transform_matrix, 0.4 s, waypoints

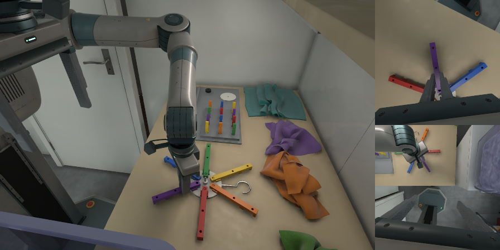R 411 -54 358, 0 0 -100, 0 -100 0, 128. L 602 93 28, 0 0 -100, -65 76 0, 15. Base. Camera 753 -278 592, -27 74 -62, 95 32 -3
right matrix: 1.000 0.000 -0.002 0.411 0.000 -1.000 0.000 -0.054 -0.002 0.000 -1.000 0.358; gripper: 0.128
left matrix: -0.758 -0.652 -0.003 0.602 -0.652 0.758 0.001 0.093 0.002 0.003 -1.000 0.028; gripper: 0.015
base: 0.000 0.000 0.000

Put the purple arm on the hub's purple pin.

right matrix: 1.000 0.000 -0.001 0.411 0.000 -1.000 -0.001 -0.054 -0.001 0.001 -1.000 0.358
left matrix: -0.759 -0.651 -0.005 0.602 -0.651 0.759 0.001 0.093 0.003 0.004 -1.000 0.021; gripper: 0.000
